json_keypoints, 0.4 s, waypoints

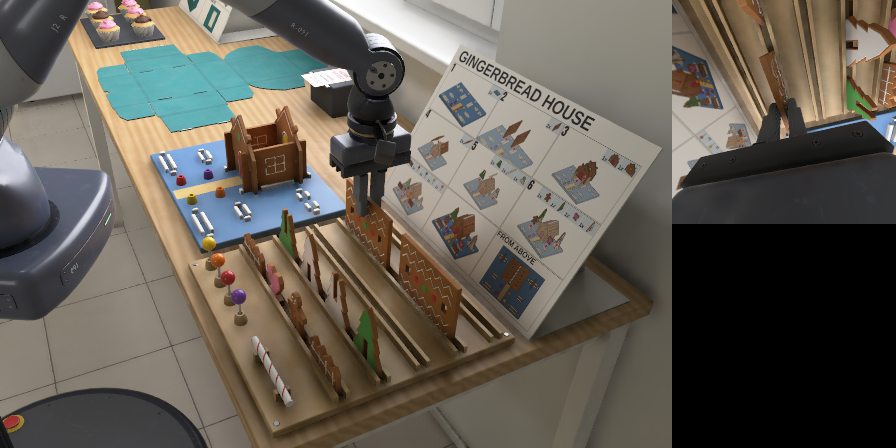R 568 143 84, 0 0 -100, -86 -51 0, 14. Base. Camera 578 -691 620, -6 82 -57, 100 8 1
{"arm": {"points": [568.2, 142.7, 204.0, 582.6, 151.1, 84.0, 553.7, 134.0, 84.0]}, "base": [0.0, 0.0, 0.000]}

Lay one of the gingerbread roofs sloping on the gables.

{"arm": {"points": [568.2, 142.4, 198.1, 582.9, 151.0, 78.1, 554.0, 133.9, 78.0]}}
